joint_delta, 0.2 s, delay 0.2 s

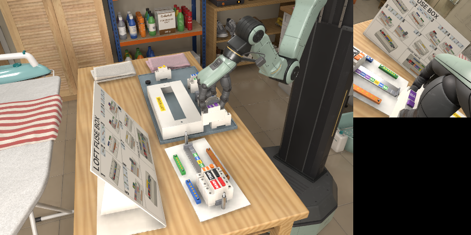R joints -6 19 119 -16 -105 18, 622 22 177, -1 0 -100, 94 -35 -1, 22, tips 19 28 149, 20 85 150, 8 54 76, -13 52 67. Torso joints 686. Base. Camera 1196 627 735, -46 -66 -59, -80 60 -5

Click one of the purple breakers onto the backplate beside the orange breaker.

R445584345485564549485t503530491i504471491m500500500r500499500 B500500500
